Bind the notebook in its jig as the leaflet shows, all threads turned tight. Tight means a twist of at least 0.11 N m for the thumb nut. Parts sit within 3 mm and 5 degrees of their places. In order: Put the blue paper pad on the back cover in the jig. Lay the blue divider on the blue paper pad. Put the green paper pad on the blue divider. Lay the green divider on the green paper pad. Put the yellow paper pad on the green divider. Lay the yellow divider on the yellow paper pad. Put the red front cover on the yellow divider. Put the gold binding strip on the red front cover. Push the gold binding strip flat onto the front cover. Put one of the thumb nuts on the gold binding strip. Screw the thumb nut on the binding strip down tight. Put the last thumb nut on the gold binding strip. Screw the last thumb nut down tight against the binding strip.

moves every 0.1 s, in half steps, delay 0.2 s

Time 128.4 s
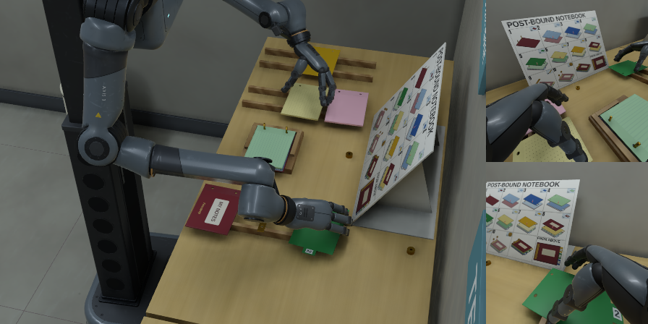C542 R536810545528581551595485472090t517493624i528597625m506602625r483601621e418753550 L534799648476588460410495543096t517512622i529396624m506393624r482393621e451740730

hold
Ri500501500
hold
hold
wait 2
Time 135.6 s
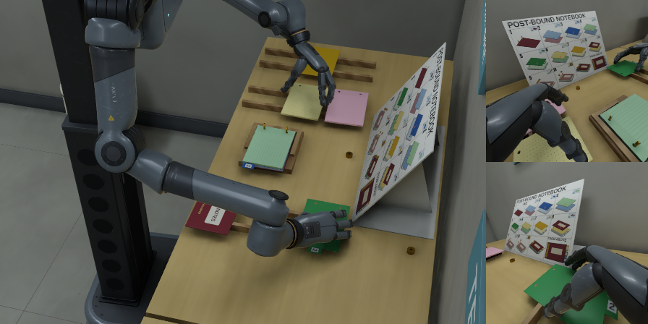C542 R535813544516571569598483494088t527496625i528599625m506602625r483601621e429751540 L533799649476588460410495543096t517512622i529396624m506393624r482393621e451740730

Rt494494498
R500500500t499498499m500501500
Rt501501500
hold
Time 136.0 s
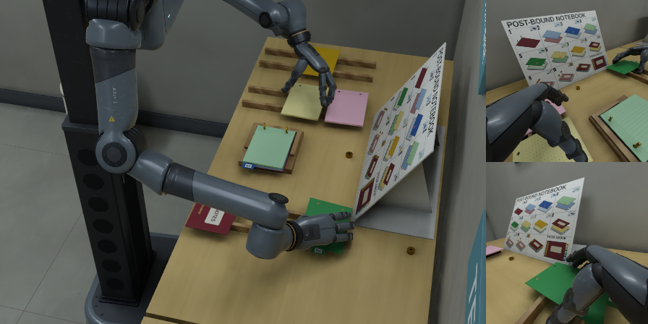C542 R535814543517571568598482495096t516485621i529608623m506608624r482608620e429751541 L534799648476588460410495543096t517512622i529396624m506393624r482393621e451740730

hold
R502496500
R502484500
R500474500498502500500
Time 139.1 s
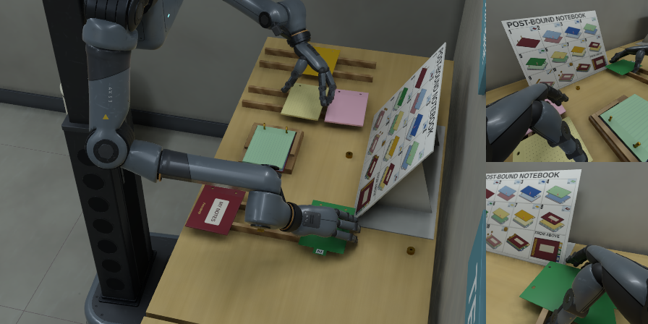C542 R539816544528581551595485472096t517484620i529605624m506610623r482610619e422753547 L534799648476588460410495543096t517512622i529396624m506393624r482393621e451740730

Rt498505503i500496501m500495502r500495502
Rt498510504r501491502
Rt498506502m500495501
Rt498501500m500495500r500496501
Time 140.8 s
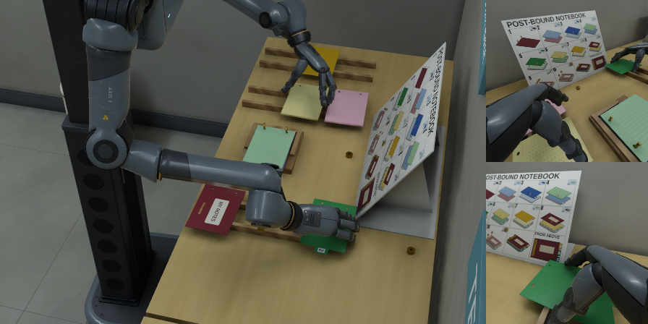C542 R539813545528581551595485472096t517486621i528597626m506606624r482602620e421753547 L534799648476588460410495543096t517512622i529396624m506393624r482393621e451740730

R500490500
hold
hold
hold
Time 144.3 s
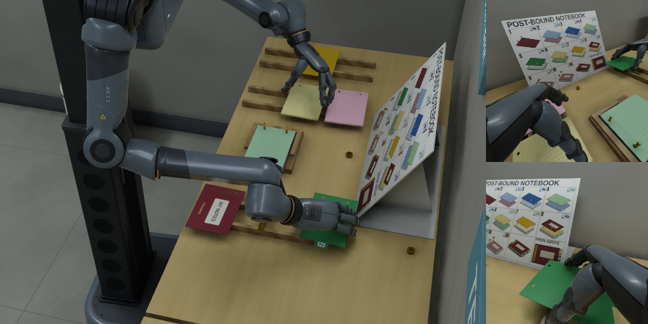C542 R539810545528581551595485472096t519486622i528597626m506605625r482602621e420753547 L534799648476588460410495543096t517512622i529396624m506393624r482393621e451740730

R466476567
R459480581
R455488590498500498500
R453496590e446490552
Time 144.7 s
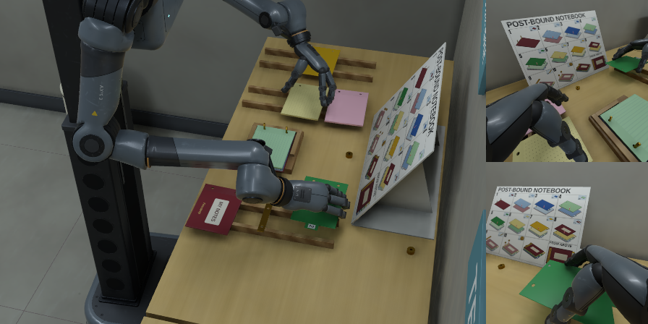C542 R532805559528582551595485472096t519486622i528597626m506605625r482602621e411754558 L534799648476588460410495543096t517512622i529396624m506393624r482393621e451740730

R451500590498498498500e447484536
R451500592496498496500e447482528
R451500592e451480528
R449500592498498498500e455478532
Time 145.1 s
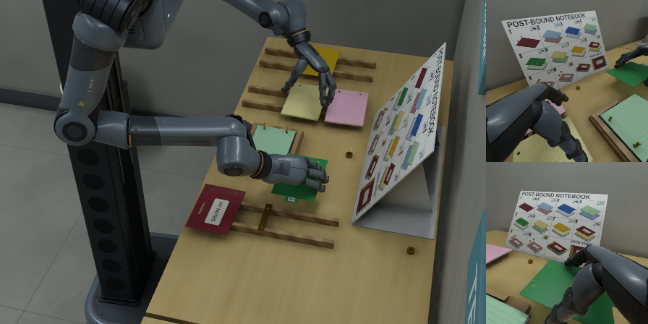C542 R522804579529583548595482473096t519486622i528597626m506605625r482602621e399751568 L534799648476588460410495543096t517512622i529396624m506393624r482393621e451740730

R451500592498498498500e458476546
R455502590498498498500
R461504583498498498500
R476508569498498498500
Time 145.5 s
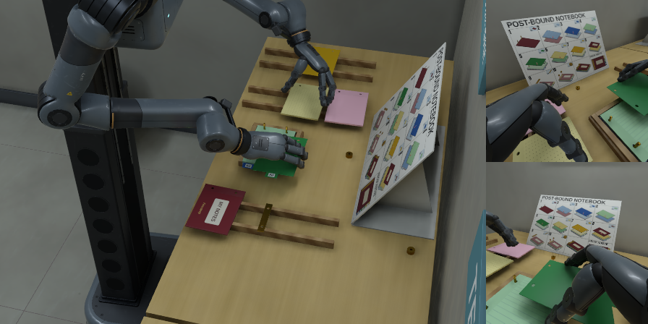C542 R512804596530583547594481474096t519486622i528597626m506605625r482602621e391747575 L534799648476588460410495543096t517512622i529396624m506393624r482393621e451740730

R492510554
R501512540i500502499r500499500
R505512528
R503506516e504502508
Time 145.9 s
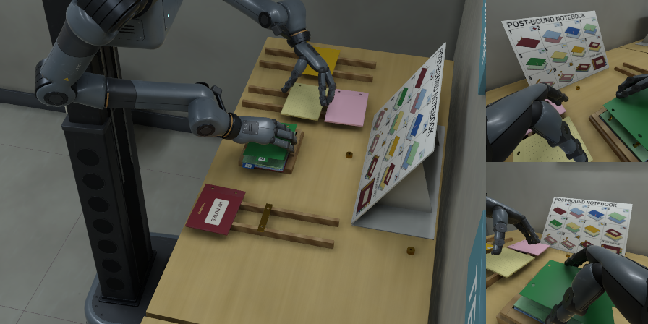C542 R508806611531583546594479475096t519486622i528597626m506605625r482602621e388743589 L534799648476588460410495543096t517512622i529396624m506393624r482393621e451740730

Re500502498
hold
hold
hold
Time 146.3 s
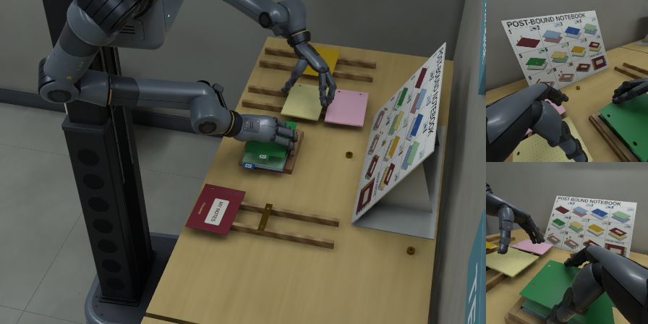C542 R508807614530583546595480475096t519486622i528596626m506605625r482602620e389743592 L534799648476588460410495543096t517512622i529396624m506393624r482393621e451740730

hold
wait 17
R498500496
R496498494500498500500
R496496492500496500500
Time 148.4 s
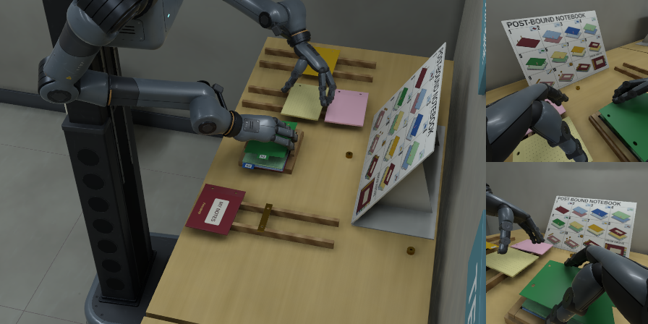C542 R508807613530583546595480475096t519486622i528596626m506605625r482602620e389743591 L534799648476588460410495543096t517512622i529396624m506393624r482393621e451740730

R496496492500496500500
hold
hold
hold
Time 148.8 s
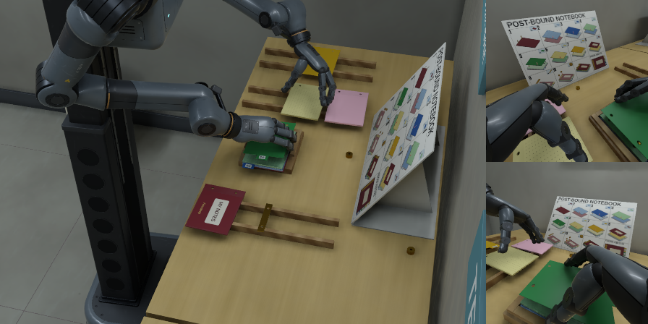C542 R507807612529583547595480477096t519486622i528596626m506605625r482602620e388744588 L534799648476588460410495543096t517512622i529396624m506393624r482393621e451740730

hold
hold
hold
hold
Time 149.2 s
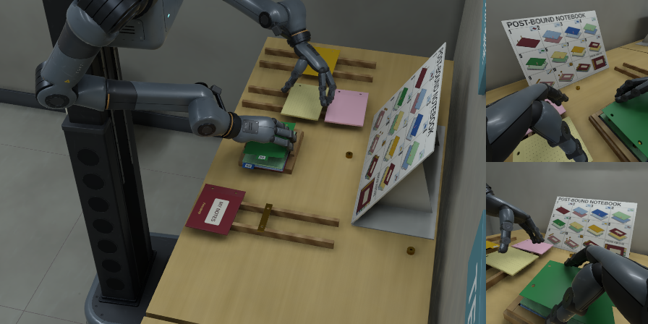C542 R507807612529583547595480477096t519486622i528596626m506605625r482602620e388744588 L534799648476588460410495543096t517512622i529396624m506393624r482393621e451740730

hold
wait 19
R500504500500498500500
R500506500
R500508500
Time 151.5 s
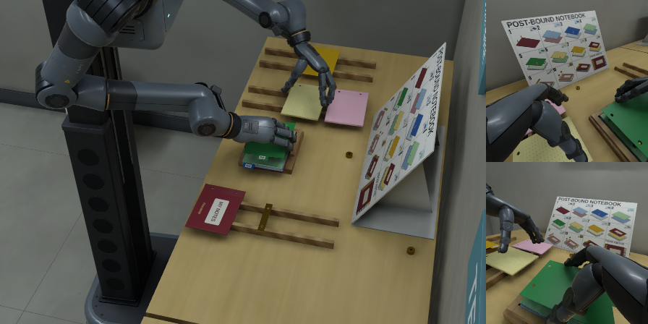C542 R507807612529583547595480477096t519486622i528596626m506605625r482602620e388744588 L534799648476588460410495543096t517512622i529396624m506393624r482393621e451740730

R500508500
hold
hold
hold
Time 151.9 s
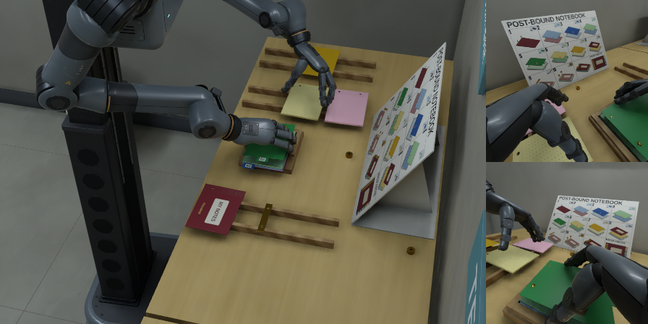C542 R507808612529583547595480478096t519486622i528596626m506605625r482602620e389744587 L534799648476588460410495543096t517512622i529396624m506393624r482393621e451740730

hold
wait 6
R500502500 L498504510494496496500t499517492
R500506500 L497510524488492492500t499513494i500501500m500502500
L495516540482488487500i500498499m500500501
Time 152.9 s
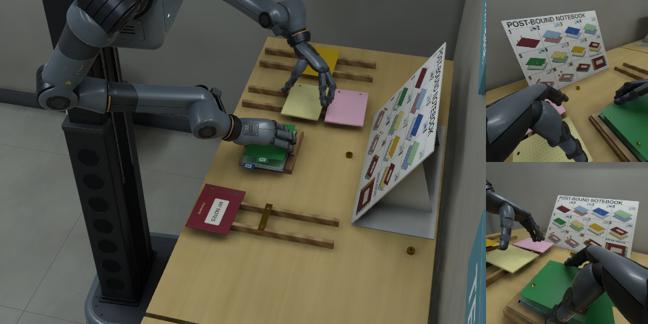C542 R507809612529583547595480478096t519486622i528596626m506605625r482602620e389744587 L534799649477588458409497542096t517515621i529396624m506393624r482393621e450740730

Rt499502501 L494520550477486483500t500496502m500499500
Rt500501500i500501500m500499500 L494520546481486485500t501493503m500499500
R500498500t500499500m500501500r500501500 L497516534488490490500
R500488498t500499499r500502500 L499510516494494496500
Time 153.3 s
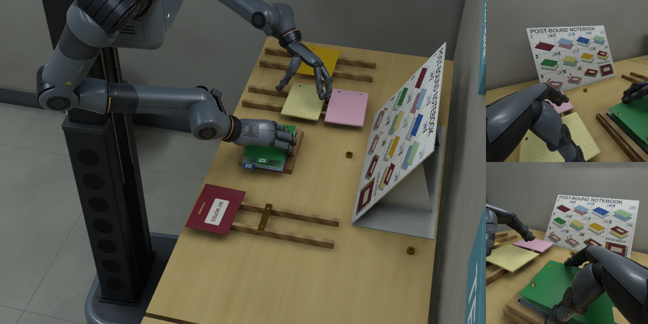C542 R507809612529583547595480478096t519486621i528596626m506605625r482602620e389744587 L533802657489583445407511534096t517522617i529399625m506393625r482393621e444737734

R500474498t500503501i500499500m500498500r500499500 L500502504
R500458492t500502501i500499500m500499500r500499500 Lt500508497i500497499m500501500
R499452480498498504500t499503501i500505499r500502500e491500464 Lt499508496i500498499m500502500
R500468450498494510500i501507498m500501500r500505500e503512408
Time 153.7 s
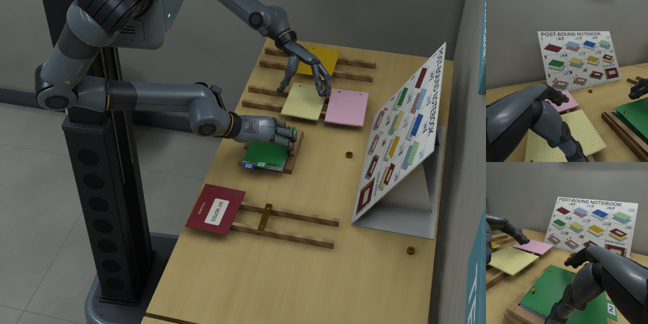C542 R507805612529583547595480478096t519485621i528596626m506605625r482603620e388744587 L533804660494581442406515530096t517518619i529399625m506393625r482393621e442734736

R503488420498492514500t498501500i501507498r500504501e516516373 Lt500502499
R507502402499492518500i500505499 Li501494498m500498500
R506508398499492518500 Lt500493503m500498500
R505510404499492516500r500499500 Lt500493503
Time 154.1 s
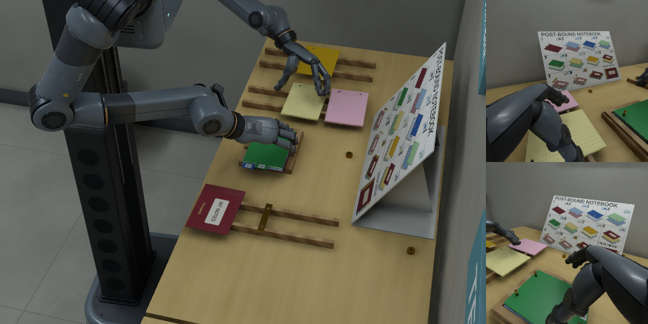C542 R507799596518586547598489483096t517488622i529604624m506606625r482607621e390746563 L533804660494581442406515530096t517525616i528400625m506395625r482393621e442734736

R503512412499494516500
R503514420498494514500
R503516426498494512500i500502499
R504514440498496508500 Lt500507497i500499500m500501500
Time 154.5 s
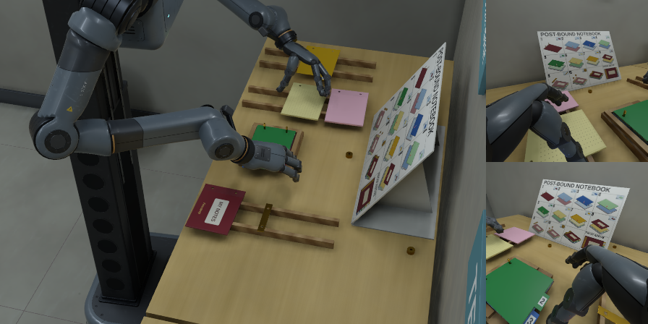C542 R508802577505588548599501488096t517488622i529603624m506606625r482606621e396741540 L533804660494581442406515530096t517518619i529396624m506393625r482393621e442734736

R503510462500498504500 Lt500508496i500501500m500502500
R499506484
R500500496 Lt500502499
Lt500500501
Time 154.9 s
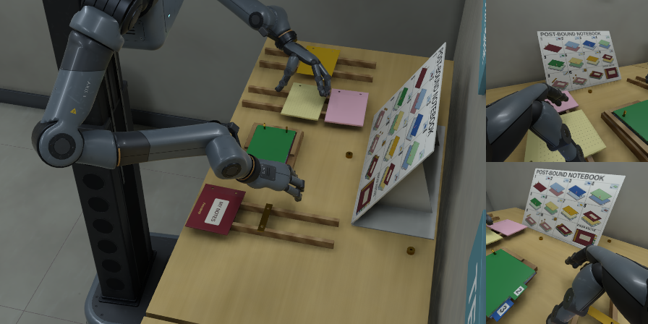C542 R508804568500588548599505491096t517488622i529601625m506606625r482606621e400738532 L533804660494581442406515530096t517524616i529397624m506394624r482393621e442734736

Lt500499501
R500500500 Lt500503499i500497499m500498500
Lt500496501
Lt500492503
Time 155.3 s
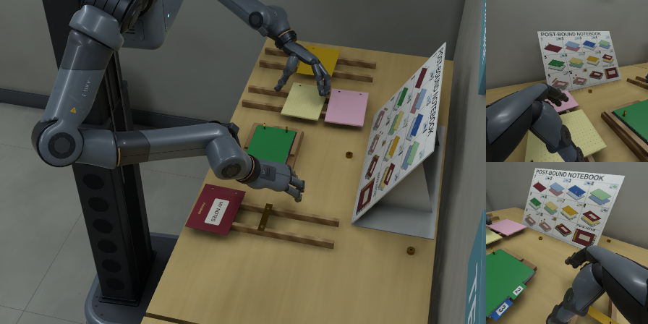C542 R508804568500588547599505491096t517488622i529601625m506606625r482606621e400737531 L533804660494581442406515530096t517525616i529397624m506395625r482393621e442734736

Lt500491504
Lt500495502
Lt500498501
Lt500496502
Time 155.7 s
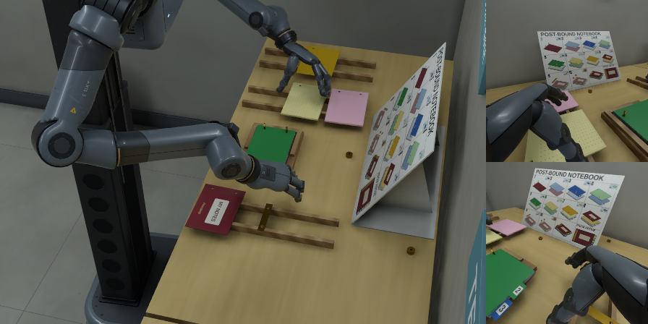C542 R508804568500588547599505491096t517488622i529601625m506606625r482606621e400737531 L533804660494581442406515530096t517517620i529395623m506393625r482393621e442734736

Li500499499m500501500
Lt500493502i500501500m500502500
Lt500498500i500498499m500501500
Lt500496501i500500501m500501500
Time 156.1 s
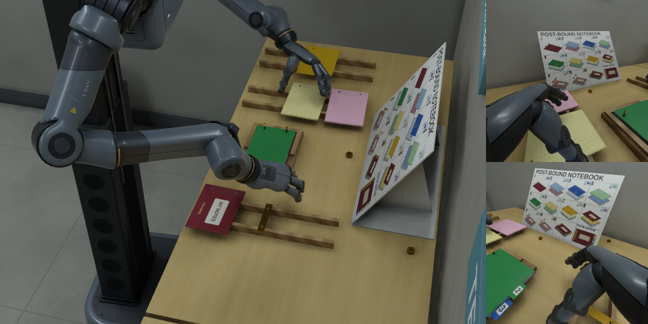C542 R508804568500588548599505491096t517488622i529601625m506606625r482606621e400737531 L533804660494581442406515530096t517514622i529394623m506394625r482393621e442734736

Lt500502500i500503502m500499500
Li500503502
Li500501500
Li500498499
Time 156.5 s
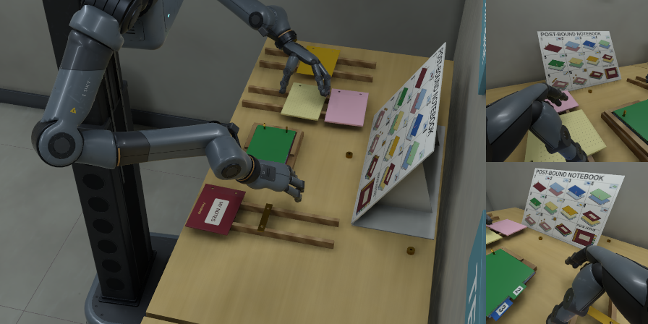C542 R508804568500588548599505491096t517488622i529601625m506606625r482606621e400737531 L533804660494581442406515530096t517512622i529396624m506394625r482393621e442734736

hold
Li500499500
Li500501501
Li500500501
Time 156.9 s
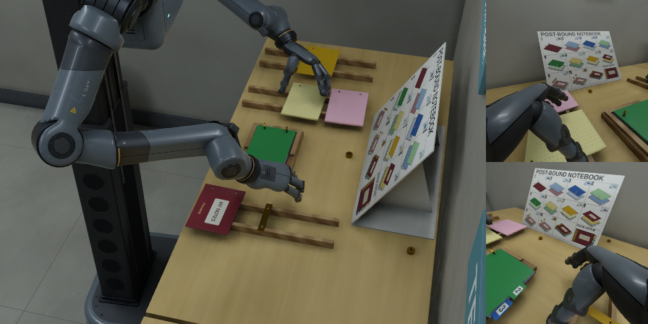C542 R508804568500588548599505491096t517488622i529601625m506606625r482606621e400737531 L533804660494581442406515530096t517513622i529394623m506394625r482393621e442734736

hold
hold
hold
hold
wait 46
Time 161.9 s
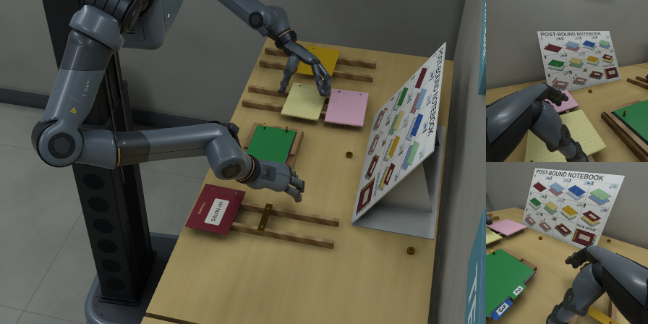C542 R508804568500588548599505491096t517488622i529603624m506606625r482606621e400737531 L533804660494581442406515530096t517513622i529395624m506394625r482393621e442734736

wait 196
L500512500
L500522500502502498500
L500524500
L502522500
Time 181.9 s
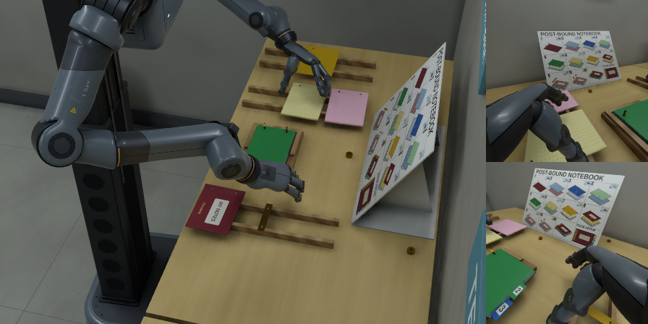C542 R508804568500588548599505491096t517488622i529604624m506606625r482606621e400737531 L533805660494581442406515530096t517513622i529395624m506394625r482393621e442734736

L500520500
L500514498
L500514500
L498512500
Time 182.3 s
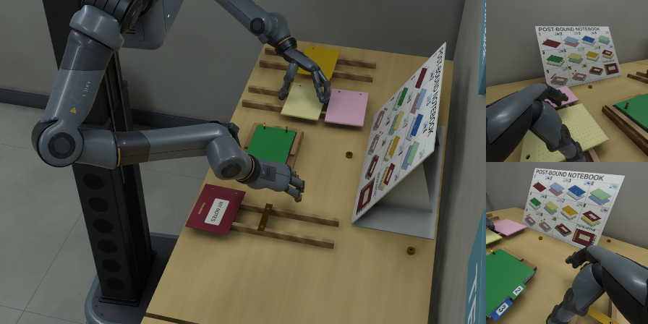C542 R508804568500588547599505491096t517488622i529604624m506606625r482606621e400737531 L533810660494582442406515531096t517513622i529395624m506394625r482393621e445735735

L500506500
hold
hold
hold
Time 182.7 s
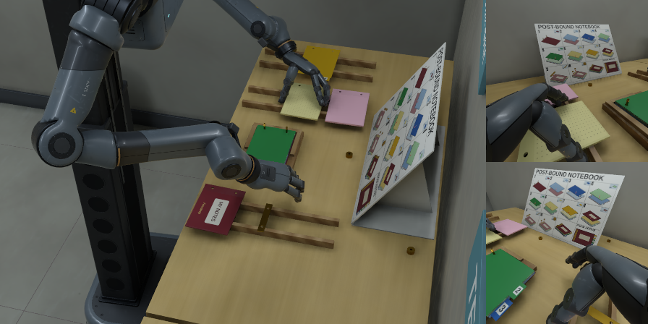C542 R508804568500588548599505491096t517488622i529604624m506606625r482606621e400737531 L533812660494582442406515531096t517513622i529395624m506394625r482393621e445735735

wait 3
L500504500t500503499i500496498m500496499r500497499
L500506500
L502506500m500497499
L504508500t500501499
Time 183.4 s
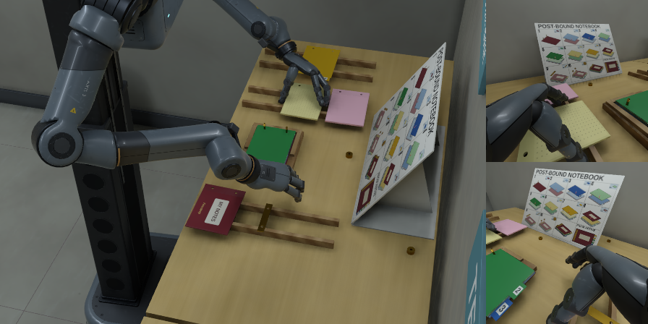C542 R508804568500588547599505491096t517488622i529604624m506606625r482606621e400737531 L533813660494582442406515531096t517514622i529395624m506392624r482392620e446735735

L504508498
L502506498
L500504500
hold
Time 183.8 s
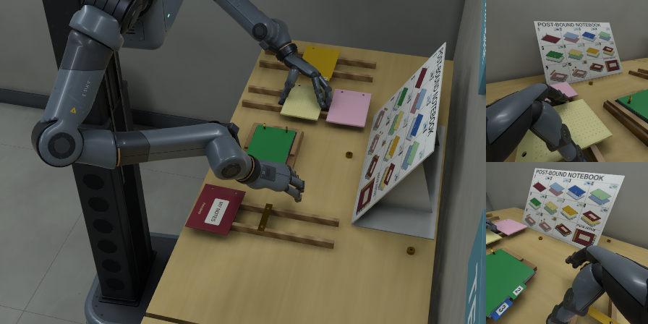C542 R508804568500588547599505491096t517488622i529604624m506606625r482606621e400737531 L534814660494582442406515531096t517516620i529395624m506390623r482391620e447736735

hold
Lt500499501i500503501m500504501r500503501
Lt500496502i500504501m500506501r500505501
Lt500495502
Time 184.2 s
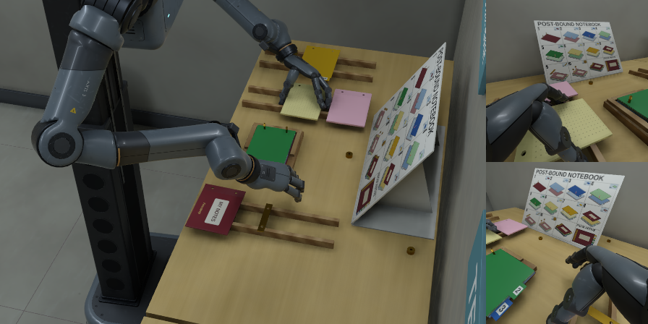C542 R508804568500588547599505491096t517488622i529604624m506606625r482606621e400737531 L534815660494582442406515531096t517516620i529396624m506391624r482391620e447736735

Lt500498501m500499500r500505501
Lt500495501m500500501r500502501
Lt500494502
Li500499499m500502500
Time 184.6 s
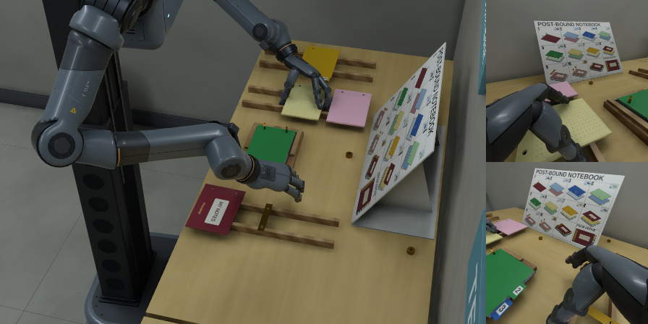C542 R508804568500588548599505491096t517488622i529604624m506606625r482606621e400737531 L534814660494582442406515531096t517515621i528403626m506392624r482395621e447736735

hold
Lm500503500
Lt499495501r500503501
L500500500
L500494500
L500486500
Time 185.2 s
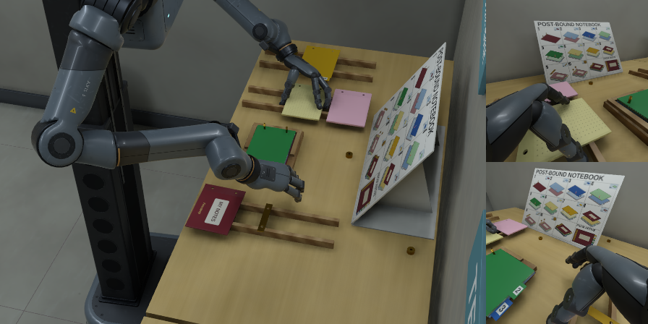C542 R508804568500588548599505491096t517488622i529604624m506606625r482606621e400737531 L534814660494582442406515531096t518513622i528404626m506392624r482394621e447736735

L500478500t499497501
L500476500i501496499
L500476500
L500478500
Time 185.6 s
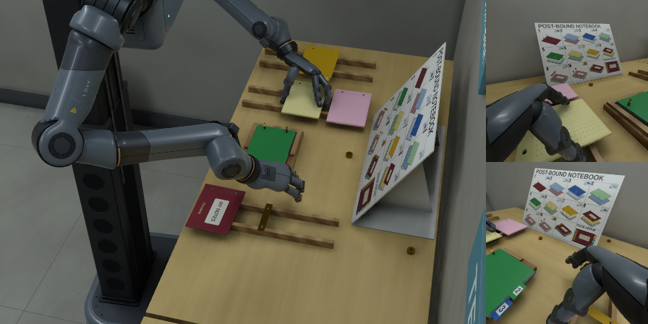C542 R508804568500588548599505491096t517488622i529604624m506606625r482606621e400737531 L534812660494582442406515531096t517512622i528405627m506393624r482395621e446735735

L500486500
hold
hold
hold
